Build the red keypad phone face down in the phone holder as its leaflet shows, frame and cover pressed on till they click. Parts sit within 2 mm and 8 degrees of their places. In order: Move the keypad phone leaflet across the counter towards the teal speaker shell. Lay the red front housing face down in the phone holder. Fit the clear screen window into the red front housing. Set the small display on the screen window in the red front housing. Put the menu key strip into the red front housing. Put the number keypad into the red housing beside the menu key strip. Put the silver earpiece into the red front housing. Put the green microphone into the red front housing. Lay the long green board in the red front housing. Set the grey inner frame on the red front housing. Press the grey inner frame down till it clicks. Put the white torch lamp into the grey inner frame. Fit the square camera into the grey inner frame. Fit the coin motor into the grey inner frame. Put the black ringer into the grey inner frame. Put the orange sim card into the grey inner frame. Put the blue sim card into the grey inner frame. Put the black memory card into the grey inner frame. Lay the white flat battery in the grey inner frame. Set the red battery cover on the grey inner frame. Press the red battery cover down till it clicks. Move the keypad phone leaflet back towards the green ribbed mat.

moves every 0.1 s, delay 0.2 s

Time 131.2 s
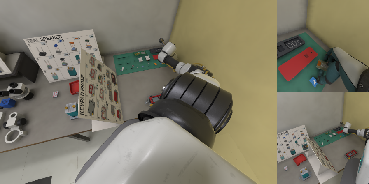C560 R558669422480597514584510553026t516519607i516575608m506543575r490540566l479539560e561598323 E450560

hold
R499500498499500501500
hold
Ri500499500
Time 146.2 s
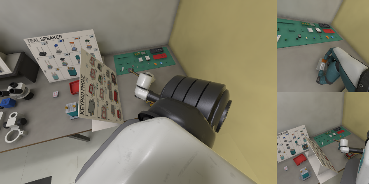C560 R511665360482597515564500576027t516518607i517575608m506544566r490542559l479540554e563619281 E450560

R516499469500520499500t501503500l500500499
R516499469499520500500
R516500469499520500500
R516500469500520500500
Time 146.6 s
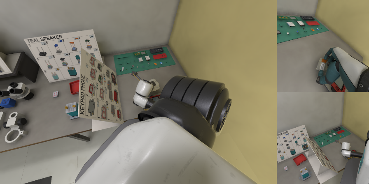C560 R518665347487597519584500555027t517518607i517575608m506544566r490542558l478540553e561621270 E450560

R516499469500520499500
R514499472500519499500
R512501476500516500500
R508502483499511500500
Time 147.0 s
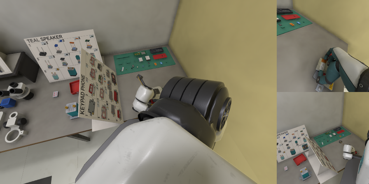C560 R525665336493597522595500532027t517518607i517575608m506544566r490542558l478540553e559622260 E450560

R503502492499506500500
R500502498
hold
hold
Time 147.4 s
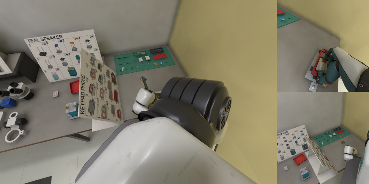C560 R527666332495597522598501522027t517518607i517575608m506544566r490542558l478540553e558622257 E450560

hold
hold
hold
R497499501
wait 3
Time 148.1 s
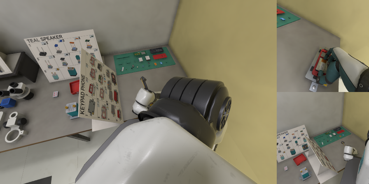C560 R527666332495597522598500522027t517518607i517575608m506544566r490542558l478540553e558622257 E450560

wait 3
R499500499504499500500
R499502498508499501500
R499503497508499501500
R499503498505499500500
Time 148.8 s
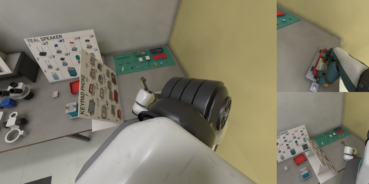C560 R527667332494596527597500523027t517518607i517575608m506544566r490542558l478540553e558621254 E450560

R499503500502500500500
R499503501
hold
hold
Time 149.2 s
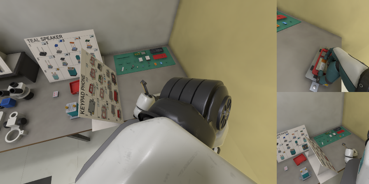C560 R527668332493595531597499523027t517518607i517575608m506544566r490542558l478540553e557621251 E450560

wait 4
Rt500502499i500498499
Rt499500500i500499500
Rt499498501i500502500
Rt500496502i500504500
hold
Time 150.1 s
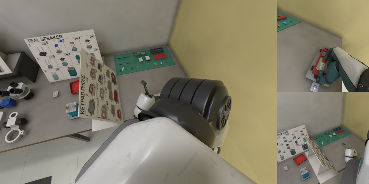C560 R527668332493595531597499523027t517518607i517575608m506544566r490542558l478540553e558621251 E450560

hold
Rt499497501
hold
R498497500
R498491499t499497501
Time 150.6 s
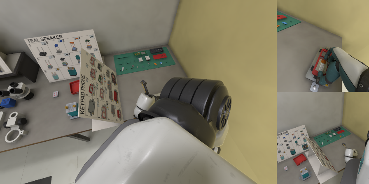C560 R527668332493595531597499523031t517516608i517579608m506544566r490542558l478540553e558621252 E450560

R498489499i499500501
Rt499501499m500499503r500499503l500499502
R499497500m500499505r500498503l500499504
Rm500500506r500498504
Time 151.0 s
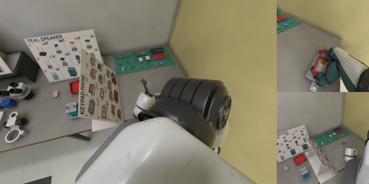C560 R527665332493595531597499523034t516513609i516579609m506544567r490541559l478540554e558621251 E450560

Rm500500504r500499503l500500503
R494499502500494500500t500502500i500498500r500500504l501500503
R486499505499483499500t500504499i500497499m500500499r500501501l501500500
R480498507499475499500t500501500i500499500m500500501r500501502l501500501
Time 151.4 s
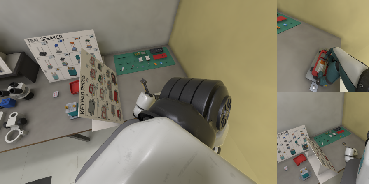C560 R526665332492595531597499526031t516515608i516578609m506544573r490540564l478539558e558621251 E450560

R478498508499472499500t500502500i500498500m500500499r500501499l500500499
R478499507498471499500t500500499i500500499m500500502r500500502l500500501
R478499507498471499500r500500501l500500501
R477498507499472499500
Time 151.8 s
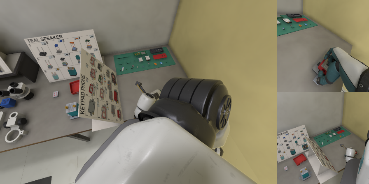C560 R518665335483596524580499560028t516517607i516576608m506544573r490541565l479539558e560619250 E450560

R476498506499472499500
R473499505499472499500
R469499504499472499500
R465499502499473499500
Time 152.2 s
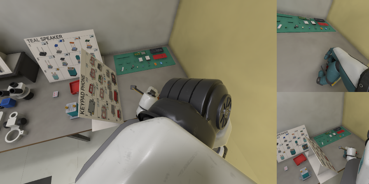C560 R508665338477596514550499587028t516517607i516577607m506544575r490540566l479539559e562618252 E450560

R462498501499472498500
R462498500499472498500
R462498500499471498500
R465499500499473499500
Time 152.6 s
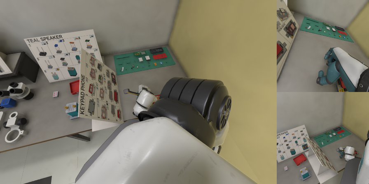C560 R492665338477597501507500600028t516517607i516577607m506544575r490540566l479539559e557622254 E450560

R469500500499477499500
R478499500499484499500
hold
R497499499500498500500
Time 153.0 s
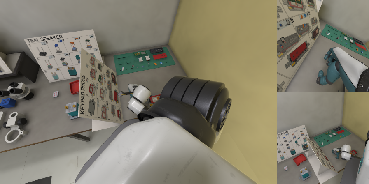C560 R481665338479598494478502597028t516517607i516577607m506544575r490540566l479539559e551625258 E450560

hold
hold
hold
hold
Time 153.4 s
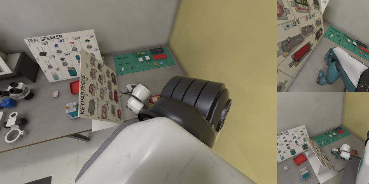C560 R481665338479598494477501597028t516517607i516577607m506544575r490540566l479539559e551625259 E450560

B500498496
B498491483
B496482465
B495474449
B493468439
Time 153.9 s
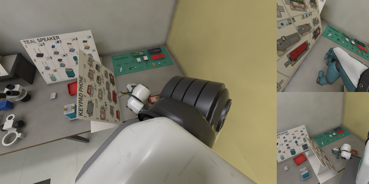C560 R482665339479598494477501597028t516517607i516577607m506544575r490540566l479539559e554625260 E450560

B492465434
B492466435
B494471444
B495478457
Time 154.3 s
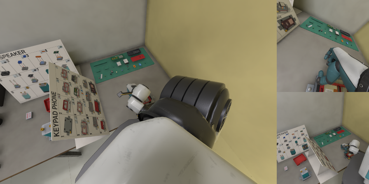C560 R481666338479598493477502597028t516517607i516577607m506544575r490540566l479539559e551625258 E450560

B497487474
R496498498
hold
hold
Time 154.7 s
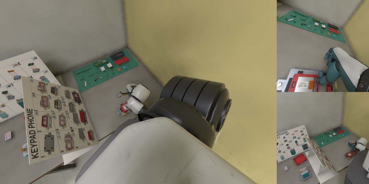C560 R480665337479597494477501597028t516517607i516577607m506544575r490540566l479539559e549625257 E450560

hold
hold
hold
hold
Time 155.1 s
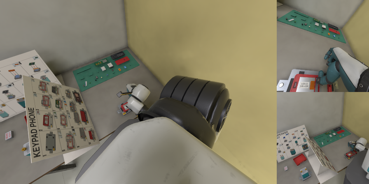C560 R481665338479598494477501597028t516517607i516577607m506544575r490540566l479539559e552625259 E450560

hold
hold
hold
R490499509
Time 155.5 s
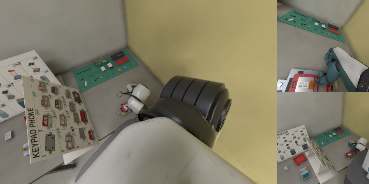C560 R481665338479598494477501597028t516517607i516577607m506544575r490540566l479539559e551625259 E450560

R481499519
R471499528
R466499534
R463498537501500500500
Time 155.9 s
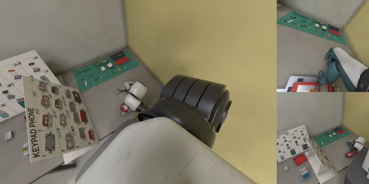C560 R474665345479598494477502597028t516517607i516577607m506544575r490540566l479539559e544628265 E450560

R463498537
R462499536
R461499534
R457498528501500500500
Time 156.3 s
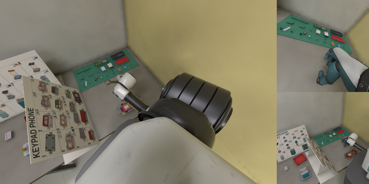C560 R460666360479598494477501597028t516517607i516577607m506544575r490540566l479539559e527631279 E450560

R453498522
R450498512
R449498504
R448498497
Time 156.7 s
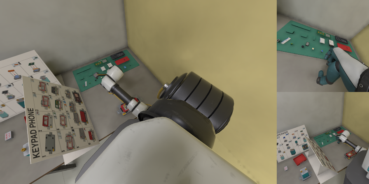C560 R441666370479598494477501597028t516517607i516577607m506544575r490540566l479539559e507629287 E450560

R449498493
R449498492500500500500
R449498492
R449498492
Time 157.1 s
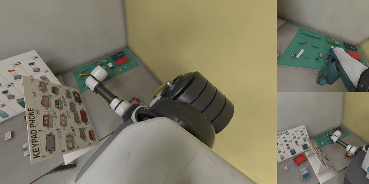C560 R420666369480598494477501597028t516517607i516577607m506544575r490540566l479539559e489623288 E450560

R453500492
R467505494500500501500
R482510496
R494509498
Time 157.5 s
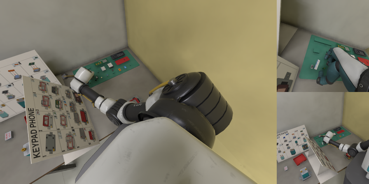C560 R401667367479598493477502597028t516517607i516577607m506544575r490540566l479539559e475614290 E450560

R498504499
hold
hold
hold
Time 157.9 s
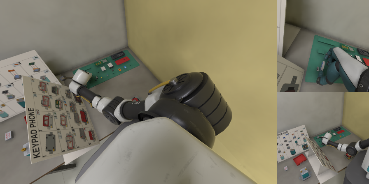C560 R399670367479598494477501597028t516517607i516577607m506544575r490540566l479539559e474613291 E450560

hold
R501498498
R502498498
R502498498
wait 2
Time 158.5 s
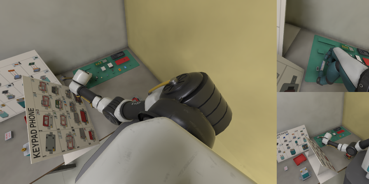C560 R400670366479598494477501597028t516517607i516577607m506544575r490540566l479539559e474613291 E450560

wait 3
R501503499
R501506499500500499500
R501505499
R500500499
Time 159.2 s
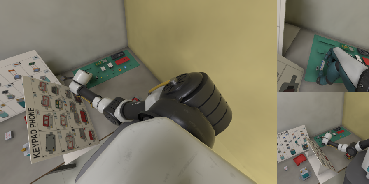C560 R400671366479598493477502597028t516517607i516577607m506544575r490540566l479539559e474613291 E450560

hold
Rt501505500i501495501
hold
hold
Rt500502500i500497500
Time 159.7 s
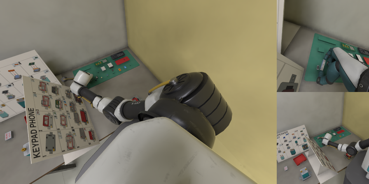C560 R400672366480598494477502597025t516519607i517574608m506544575r490540566l479539559e474613292 E450560

Rt500499499i500498499m500500499
Rt499501499i500497498m500500497r500500497l500500498
Ri500497499l501500497
Rt500502500m500500497r500500497
Rm500500497r500500497l501500498
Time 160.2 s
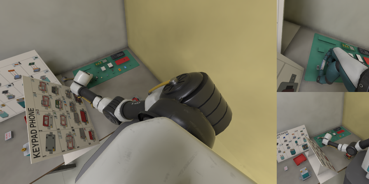C560 R400672366480598493477502597023t516521606i517572607m506544572r490540563l479539557e474613291 E450560

Rm500500497r500500497l500500498
Rm500500497
R500497499
R500490499m500500498r499501499l500501499
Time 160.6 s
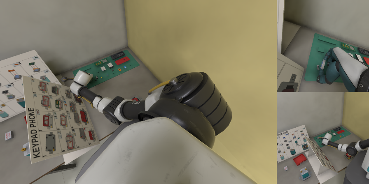C560 R400672366480598493477502597023t517521607i517572607m506544568r490540561l479539555e474613292 E450560

R502483499t500503499i501496500
R509481498500499501500l500501499
R519486497500497500500t500502499
R533492498500494500500i500497499m500500501l501500500
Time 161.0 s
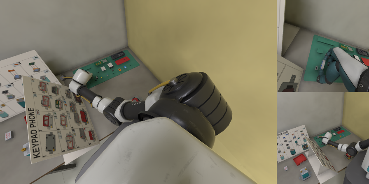C560 R402667366479598493477502597022t517521607i517572608m506544567r490541560l478540554e476615290 E450560

R545496498501493500500
R554498498501492500500r500500501
R556498496501491500500
R556498493500490500500
